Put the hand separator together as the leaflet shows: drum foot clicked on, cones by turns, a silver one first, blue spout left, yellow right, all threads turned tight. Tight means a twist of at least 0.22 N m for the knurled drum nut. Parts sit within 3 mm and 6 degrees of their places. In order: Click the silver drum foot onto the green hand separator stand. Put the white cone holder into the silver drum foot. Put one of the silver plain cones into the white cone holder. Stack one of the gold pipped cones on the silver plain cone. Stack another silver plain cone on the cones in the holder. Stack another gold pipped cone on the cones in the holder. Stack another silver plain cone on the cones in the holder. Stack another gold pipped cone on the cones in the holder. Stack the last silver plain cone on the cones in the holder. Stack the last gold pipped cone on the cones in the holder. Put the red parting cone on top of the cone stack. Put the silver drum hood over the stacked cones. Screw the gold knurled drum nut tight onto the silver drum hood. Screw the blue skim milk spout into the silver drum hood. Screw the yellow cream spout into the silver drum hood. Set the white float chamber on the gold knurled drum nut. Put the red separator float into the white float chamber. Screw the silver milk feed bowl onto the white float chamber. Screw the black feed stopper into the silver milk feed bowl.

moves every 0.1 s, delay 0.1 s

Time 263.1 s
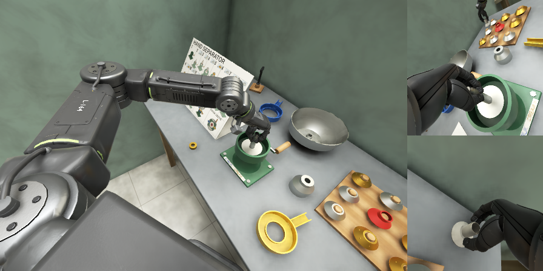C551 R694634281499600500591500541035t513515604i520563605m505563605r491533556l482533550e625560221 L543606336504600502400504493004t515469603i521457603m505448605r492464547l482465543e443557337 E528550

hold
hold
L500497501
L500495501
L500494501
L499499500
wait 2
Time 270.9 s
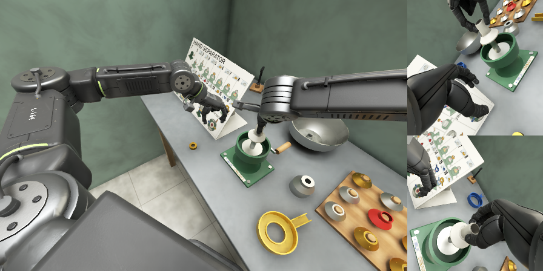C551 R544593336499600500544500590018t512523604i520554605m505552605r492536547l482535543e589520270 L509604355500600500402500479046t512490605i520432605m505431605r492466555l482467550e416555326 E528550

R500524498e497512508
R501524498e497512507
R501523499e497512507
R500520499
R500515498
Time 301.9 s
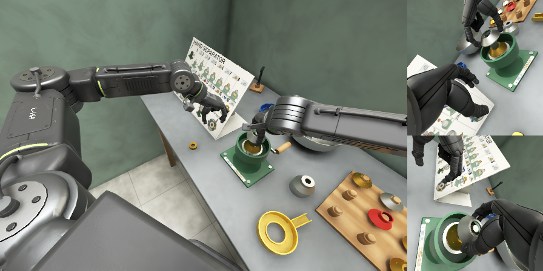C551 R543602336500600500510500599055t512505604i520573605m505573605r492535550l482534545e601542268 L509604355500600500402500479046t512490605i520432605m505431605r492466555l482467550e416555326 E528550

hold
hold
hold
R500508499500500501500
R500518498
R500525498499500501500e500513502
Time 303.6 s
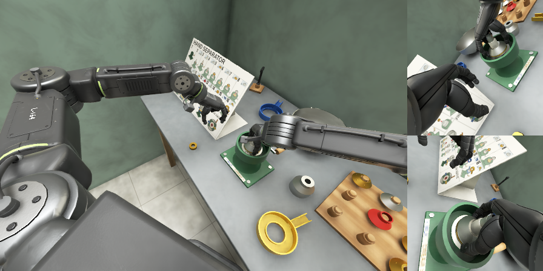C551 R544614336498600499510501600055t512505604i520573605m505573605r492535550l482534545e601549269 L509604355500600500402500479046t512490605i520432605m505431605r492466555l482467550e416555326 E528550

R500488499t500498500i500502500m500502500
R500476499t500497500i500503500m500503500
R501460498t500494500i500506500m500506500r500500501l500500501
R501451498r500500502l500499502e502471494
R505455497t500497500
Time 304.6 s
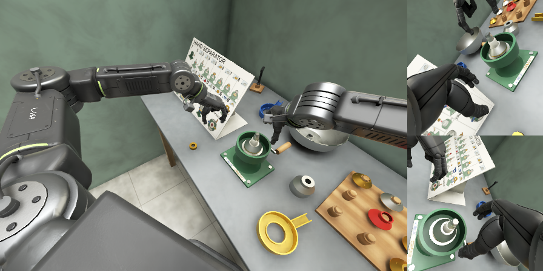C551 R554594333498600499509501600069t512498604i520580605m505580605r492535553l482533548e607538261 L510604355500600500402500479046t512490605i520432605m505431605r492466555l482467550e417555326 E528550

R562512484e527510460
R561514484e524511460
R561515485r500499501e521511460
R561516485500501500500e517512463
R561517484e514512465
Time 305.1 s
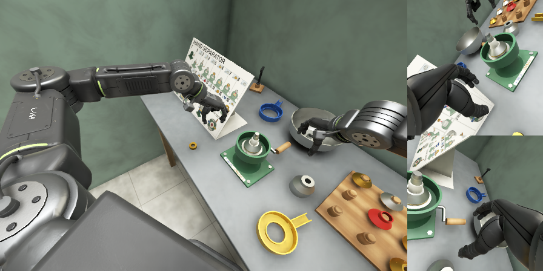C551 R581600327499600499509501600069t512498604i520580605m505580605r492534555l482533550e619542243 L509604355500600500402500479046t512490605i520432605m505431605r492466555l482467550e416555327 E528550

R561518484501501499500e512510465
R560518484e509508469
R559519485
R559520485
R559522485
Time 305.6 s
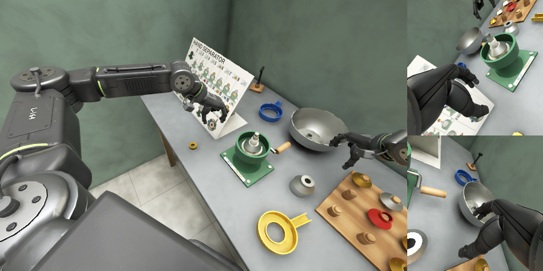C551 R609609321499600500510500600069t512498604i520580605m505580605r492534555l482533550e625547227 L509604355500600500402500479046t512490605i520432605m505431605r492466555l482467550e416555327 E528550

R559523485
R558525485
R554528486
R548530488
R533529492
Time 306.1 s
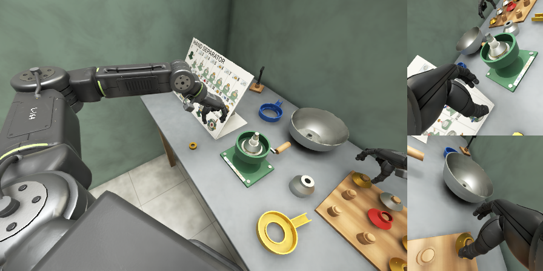C551 R635620315499600500510500600069t512498604i520580605m505580605r492534555l482533550e626553221 L509604355500600500402500479046t512490605i520432605m505431605r492466555l482467550e416555327 E528550

R518525495e498509506
R506515498
R501506499 L499500499
hold
R499499499500501499500
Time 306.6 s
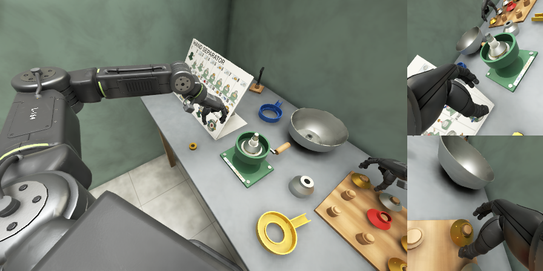C551 R641630313499600500510500599069t512498604i520580605m505580605r492534555l482533550e625558222 L509605355500600500402500479046t512490605i520432605m505431605r492466555l482467550e416555327 E528550

R499499499
hold
hold
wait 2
R498499500
R497499500
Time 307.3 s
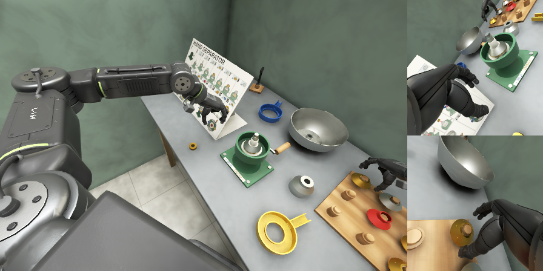C551 R641630313500600500511500599069t512498604i520580605m505580605r492534555l482533550e625557222 L509605355500600500402500479046t512490605i520432605m505431605r492466555l482467550e416555327 E528550

hold
hold
hold
R499507500
R499515501
R499520501500499500500
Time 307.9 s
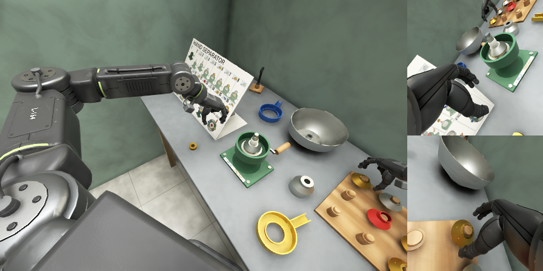C551 R641630313500600500511500599069t512498604i520580605m505580605r492534555l482533550e625558223 L509605355500600500402500479046t512490605i520432605m505431605r492466555l482467550e416555327 E528550

R499519501
R499513500
hold
hold
hold
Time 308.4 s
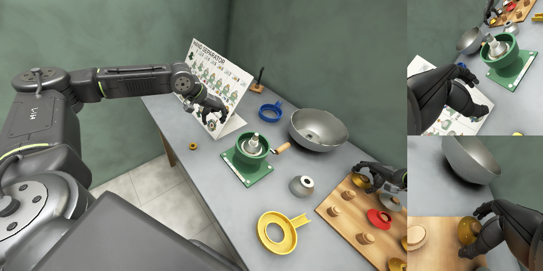C551 R641637314500600500510500600069t512498604i520580605m505580605r492534555l482533550e624561225 L509605355500600500402500479046t512490605i520432605m505431605r492466555l482467550e416555327 E528550

Rt501504500i500496500m500497500
R500499498500499500500t501506500i500494500m500495500
Rt500506500i500494500m500495500
Rt500506500i500494500m500495500
Rt500505500m500495500
Rt500506500m500498500
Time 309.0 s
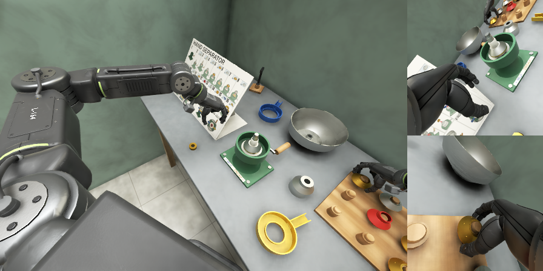C551 R641637314500600500509500600057t513504604i520574605m505575605r492534555l482533550e624561225 L509605355500600500402500479046t512490605i520432605m505431605r492466555l482467550e416555327 E528550

Rt500507500i499497500m500498500r500500498l500500498
R499498500t500508500i499495500m500498500
R499488500m500497500r500500497
R498476500l501500498
R495461500
R489451501r500500498l501501498e503477490
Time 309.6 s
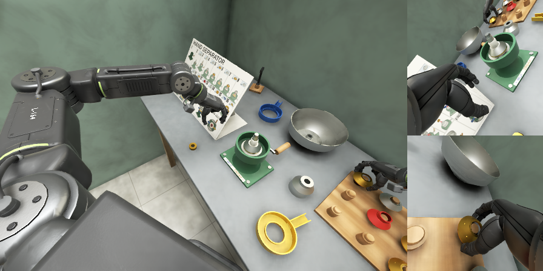C551 R641634314500600500509500600055t512506604i520573605m505573605r492534553l482533548e625560224 L509605355500600500402500479046t512490605i520432605m505431605r492466555l482467550e416555327 E528550

R475450504
R461455508
R451462510r499501499l500501499
R445467512
R442472512
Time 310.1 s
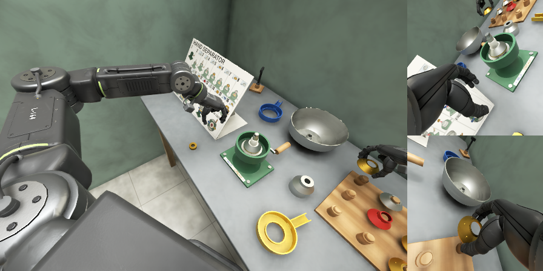C551 R629614317500600500509500600055t512505604i520573605m505573605r492534551l483534546e626550221 L509605355500600500402500479046t512490605i520432605m505431605r492466555l482467550e416555327 E528550

R440475513e496487520
R440478513e495487523
R440479513e493485527
R439481513
R438483512
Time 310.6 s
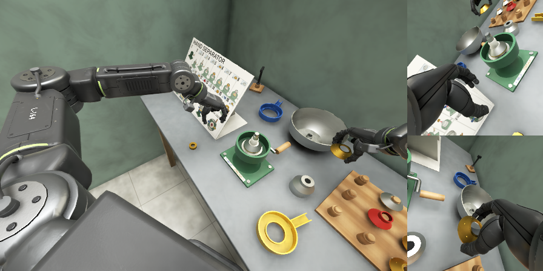C551 R603602323500600500509500600055t512505604i520573605m505573605r491534550l482534545e624544229 L509604355500600500402500479046t512490605i520432605m505431605r492466555l482467550e416555327 E528550

R438484513500501500500
R438486513e483489540
R438487513e480488541
R438488513e476488542
R438489513e473490542
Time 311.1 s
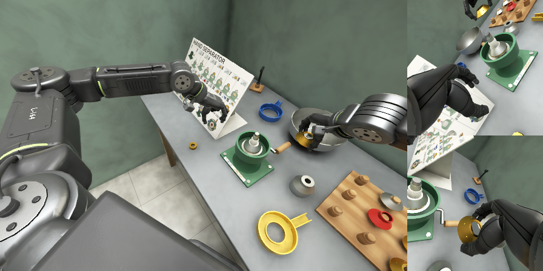C551 R575595329501600500511500599055t512505604i520573605m505573605r491534550l482534545e617539245 L509604355500600500402500479046t512490605i520432605m505431605r492466555l482467550e416555327 E528550

R439491513e469491542
R442495511
R448499510
R464509506501500501500
R481519503
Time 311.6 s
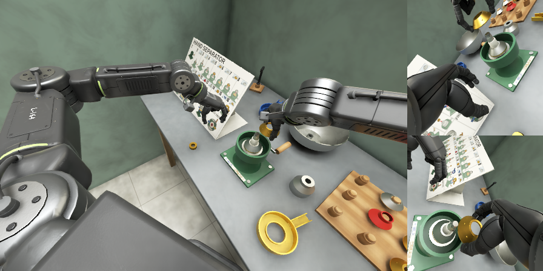C551 R548592335501600499510500599055t512505604i520573605m505573605r491534550l482534545e604535264 L509604355500600500402500479046t512490605i520432605m505431605r492466555l482467550e416555326 E528550

R494525500
R499525499t502508500r500501499
R500517499
hold
hold
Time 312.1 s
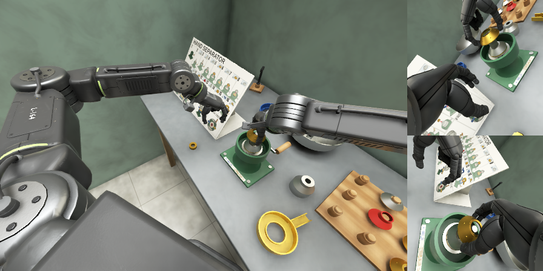C551 R543601336500600500510500599055t513506604i520573605m505573605r492535550l482534545e601541268 L509604355500600500402500479046t512490605i520432605m505431605r492466555l482467550e416555327 E528550

hold
hold
Rt499507500i500495500
hold
R501499498
R502500498
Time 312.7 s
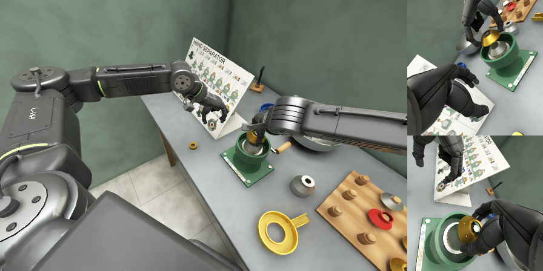C551 R543602336500600500510500599055t512505604i520573605m505573605r492535549l482534545e601541268 L509604355500600500402500479046t512490605i520432605m505431605r492466555l482467550e416555326 E528550

hold
R501500498
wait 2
R500507499499500499500e497500503
R500516499499500498500
R500522499
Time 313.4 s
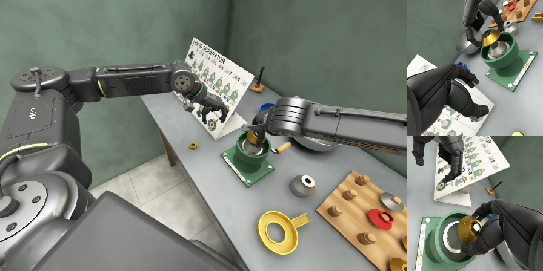C551 R543603336500600500510500599055t512505604i520573605m505573605r492535549l482534545e601541268 L509604355500600500402500479046t512490605i520432605m505431605r492466555l482467550e416555327 E528550

R500522498
R500519498
R500514498
R500508499
Rt501508500
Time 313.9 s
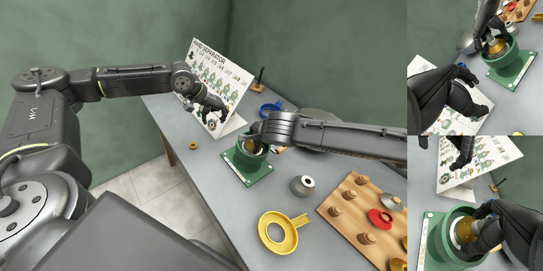C551 R543612336502600499510501599055t512505604i520573605m505573605r492535549l482534545e600546270 L509604355500600500402500479046t512490605i520432605m505431605r492466555l482467550e416555326 E528550

hold
hold
R501493498
R501487498
R501481499
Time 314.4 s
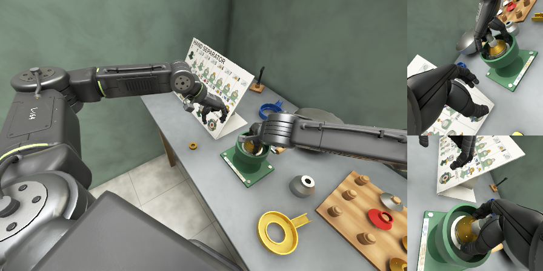C551 R543612336502600499510501599055t512506604i520573605m505573605r492535549l482534545e600547270 L509604355500600500402500479046t512490605i520432605m505431605r492466555l482467550e416555326 E528550

R500479499e500485498
R500479499
R500483498
R500489498
hold
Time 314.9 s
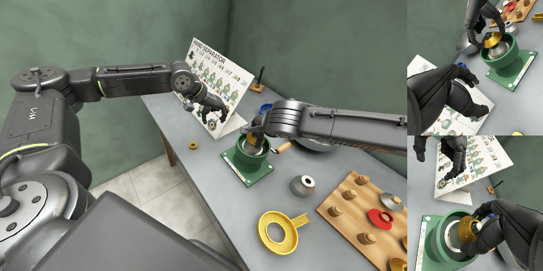C551 R543604336502600499510501599055t512506604i520573605m505573605r492535549l482534545e600541269 L509604355500600500402500479046t512490605i520432605m505431605r492466555l482467550e416555327 E528550

hold
hold
R501507500
R501514500499500500500
R501520500
R501520499
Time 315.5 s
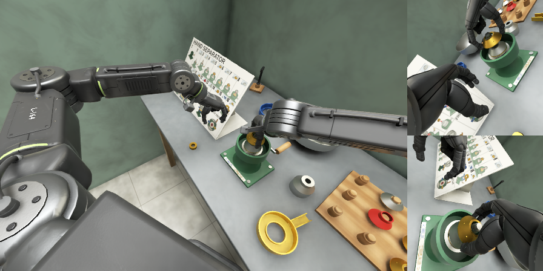C551 R543605336502600499510501599055t512506604i520573605m505573605r492535549l482534545e600542269 L509604355500600500402500479046t512490605i520432605m505431605r492466555l482467550e416555327 E528550

R500517499
R500513498501500500500
R500508498
hold
hold
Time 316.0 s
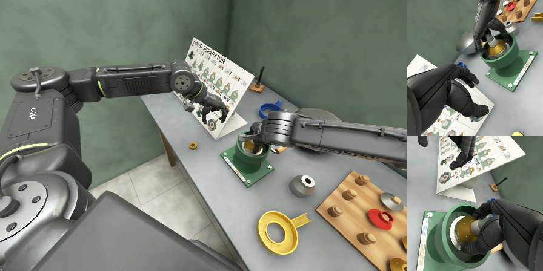C551 R543613336502600499510501599055t513506604i520573605m505573605r492535549l482534545e600547270 L509604355500600500402500479046t512490605i520432605m505431605r492466555l482467550e416555326 E528550

hold
R500499499500499500500t501506500i500497500
Rt500502500i500499500m500499500
Rt500499500i500501500m500501500
R501498499t500499500i500501500m500502500
R501489498t500498500i500502500m500502500
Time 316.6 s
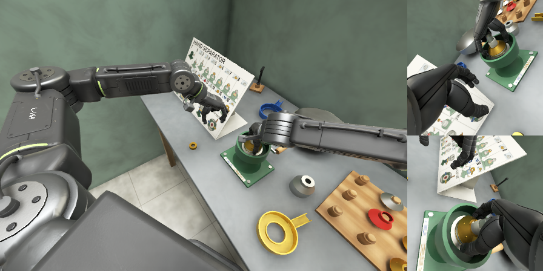C551 R543613336502600499510501600056t513505604i520573605m505573605r492535549l482534545e600547270 L509604355500600500402500479046t512490605i520432605m505431605r492466555l482467550e416555326 E528550

R500477498t500497500i500503500m500503500e500484498
R500462499t500494500i500506500m500506500r500500501l500500501
R501452499m500505500
R504454497r500500502
R510463495t500499500l500500501
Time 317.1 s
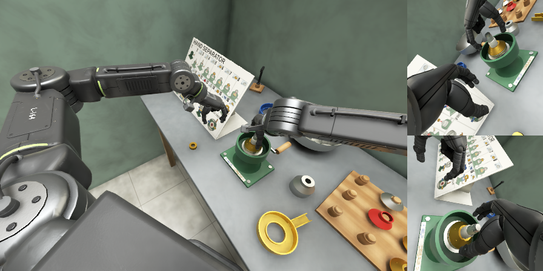C551 R543602336502600499510501600067t513499604i521579605m505579605r492535550l482534546e600540268 L509604355500600500402500479046t512490605i520432605m505431605r492466555l482467550e416555326 E528550

R524477490i499500500r500500502l501498503e516487480
R539488485e525494471
R551498480r500500502e532501462
R556504478l500500502e533507458
R558508477r500500502e531509455
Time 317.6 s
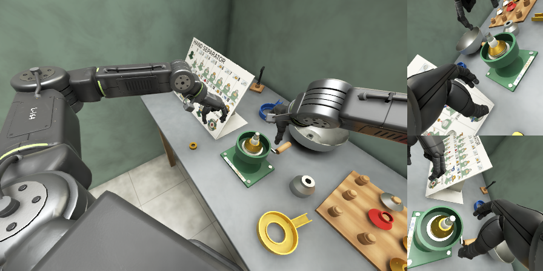C551 R556592331502600499510501600069t512498604i520580605m505580605r492535553l483533549e609535258 L510604355500600500402500479046t512490605i520432605m505431605r492466555l482467550e416555326 E528550

R557510477e527510455
R557511477500500500500e523511455
R556512477r500499501e520513455
R557514477e517514455
R556515478e513512458
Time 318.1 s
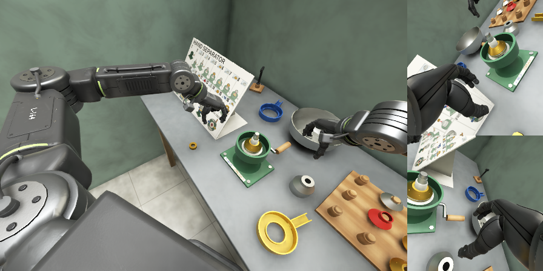C551 R581596322501600499509501600069t512498604i520580605m505580605r492535555l482533550e621539237 L509604355500600500402500479046t512490605i520432605m505431605r492466555l482467550e416555327 E528550

R556515478500501500500e510510459
R556515478
R556516478
R555517478500500500500
R555518479
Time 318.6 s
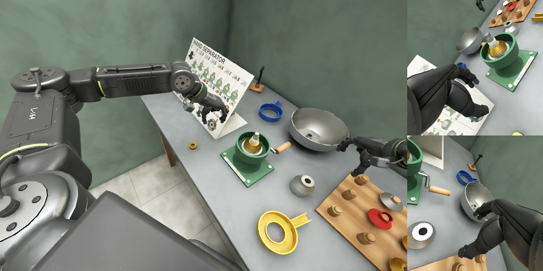C551 R607603312501600499510501600069t512498604i520580605m505580605r492534555l482533550e626545218 L509604355500600500402500479046t512490605i520432605m505431605r492466555l482467550e416555327 E528550

R555519479
R555520479
R554521478500501500500
R553523478e499508491
R552524479e500508496
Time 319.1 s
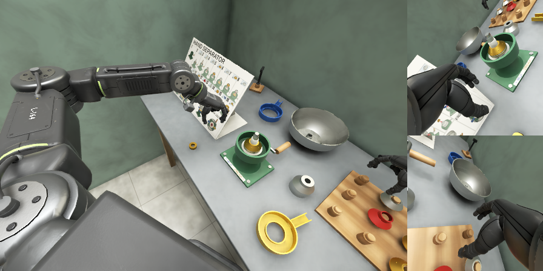C551 R632612303500600499510501600069t512498604i520580605m505580605r492534555l482533550e626550208 L509604355500600500402500479046t512490605i520432605m505431605r492466555l482467550e416555327 E528550

R549526481e500508501
R543528483501500499500e500511505
R530527488
R516523493
R506514497
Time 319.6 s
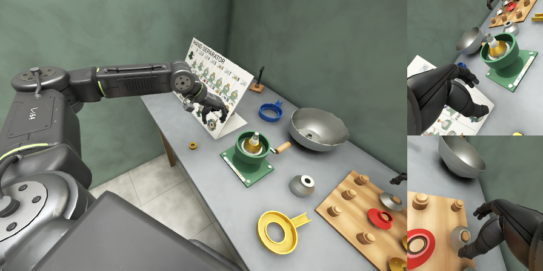C551 R652625295500600500510500599069t512498604i520580605m505580605r492534555l482533550e626554208 L509604355500600500402500479046t512490605i520432605m505431605r492466555l482467550e416555327 E528550

R501506499
hold
hold
hold
hold
hold
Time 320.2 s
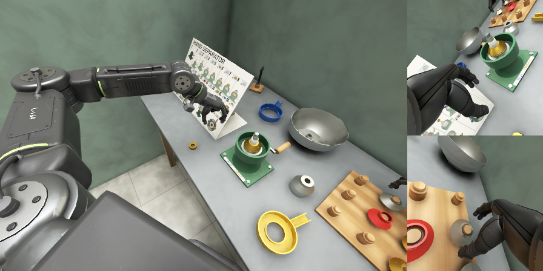C551 R654629295500600500510500599069t512498604i520580605m505580605r492534555l482533550e626556209 L509604355500600500402500479046t512490605i520432605m505431605r492466555l482467550e416555327 E528550

R497498500
hold
hold
R499499500
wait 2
R499508501
R499516501
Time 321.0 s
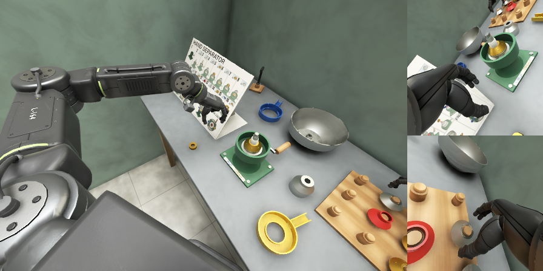C551 R654629295500600500510500599069t512498604i520580605m505580605r492534555l482533550e626556209 L509604355500600500402500479046t512490605i520432605m505431605r492466555l482467550e416555327 E528550

R499521501
R499519500
R499513500500500500500
hold
hold
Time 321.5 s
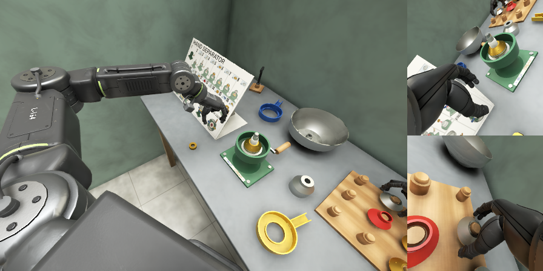C551 R654636296500600500510500599069t512498604i520580605m505580605r492534555l482533550e626559212 L509604355500600500402500479046t512490605i520432605m505431605r492466555l482467550e416555327 E528550

hold
Rt500504500i500496500m500497500
R499499499500499500500t500506500i500494500m500495500
Rt500506500i500494500
Rt500506500i500494500m500495500
Rt500505500m500495500
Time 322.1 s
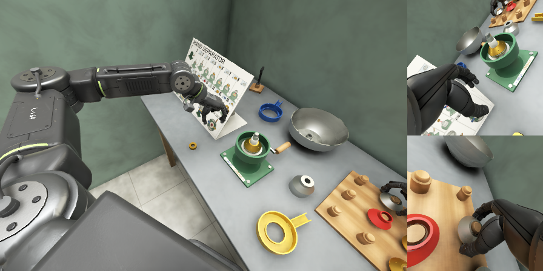C551 R654637296500600500509500600059t513504604i520574605m505576605r492534555l482533550e626560212 L509604355500600500402500479046t512490605i520432605m505431605r492466555l482467550e416555327 E528550

Rt500503500i500498500m500499500
Rt500507500i500497500m500499499r500500498l500500498
R499497499
R499488499t501508500i500495500m500497500r500500497
R498477499l501500498
R496463501r500500498
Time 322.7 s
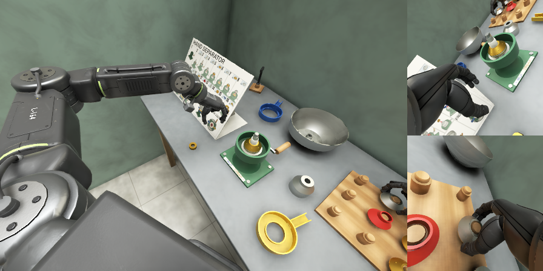C551 R654636295500600500509500600055t512506604i520573605m505574605r492534553l482533548e626559211 L509604355500600500402500479046t512490605i520432605m505431605r492466555l482467550e416555327 E528550

R490454503r500500498l501500498e501482490
R478452507e501481491
R465456512e500482494 Le501500501
R455463516e500487499
R450468518r500501499l500501499e500488505
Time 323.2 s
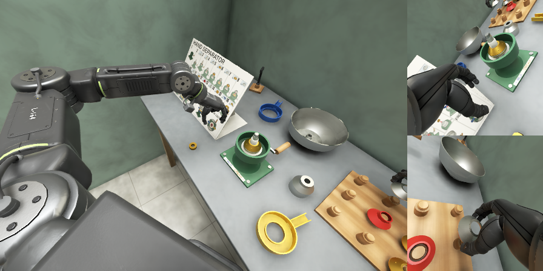C551 R647618298500600500509500600055t513506604i520573605m505573605r492534551l483533546e626552206 L509605355500600500402500479046t512490605i520432605m505431605r492466555l482467550e416555327 E528550

R447471519e500487508
R445474519
R444477519
R444479519
R444481519
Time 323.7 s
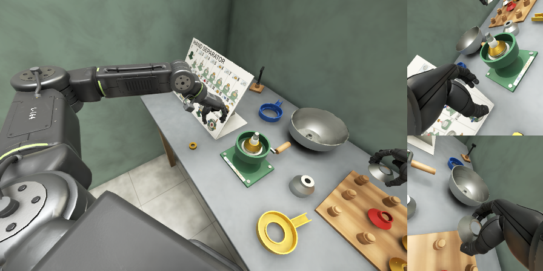C551 R624605307501600500510500600055t513506604i520573605m505573605r492535550l482534545e626546210 L509604355500600500402500479046t512490605i520432605m505431605r492466555l482467550e416555327 E528550

R444482520
R443483520e496487534
R443484520e493485539
R443485520e491485541
R443486520e488486543
